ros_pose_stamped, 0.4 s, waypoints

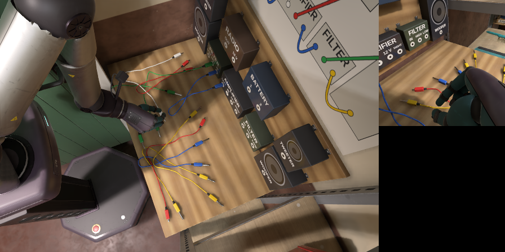R 452 59 134, 60 22 -76, 35 -94 0, 0, tips 15 36 124, 16 57 126, 6 43 75, -10 40 66, -21 40 59. Base. Camera 404 -233 892, 15 27 -95, 92 -38 4
pose: {position: {x: 0.4515, y: 0.0586, z: 0.1340}, orientation: {x: -0.924, y: -0.167, z: -0.338, w: 0.060}}
gripper: {position: 0.0000}
thumb: {thumb_x: 0.0154, thumb_y: 0.0357, thumb_z: 0.1242}
index: {index_x: 0.0161, index_y: 0.0567, index_z: 0.1256}
middle: {middle_x: 0.0063, middle_y: 0.0433, middle_z: 0.0747}
ring: {ring_x: -0.0099, ring_y: 0.0401, ring_z: 0.0663}
little: {little_x: -0.0212, little_y: 0.0395, little_z: 0.0594}
base: {forward: 0.0000, left: 0.0000, turn_left: 0.000}

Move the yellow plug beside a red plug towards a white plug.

pose: {position: {x: 0.4822, y: 0.0475, z: 0.0821}, orientation: {x: -0.922, y: -0.181, z: -0.336, w: 0.065}}
gripper: {position: 0.0005}
thumb: {thumb_x: 0.0153, thumb_y: 0.0386, thumb_z: 0.1236}
index: {index_x: 0.0167, index_y: 0.0533, index_z: 0.1245}
middle: {middle_x: 0.0063, middle_y: 0.0433, middle_z: 0.0737}
ring: {ring_x: -0.0107, ring_y: 0.0402, ring_z: 0.0660}
little: {little_x: -0.0212, little_y: 0.0385, little_z: 0.0594}
base: {forward: 0.0003, left: 0.0001, turn_left: 0.000}
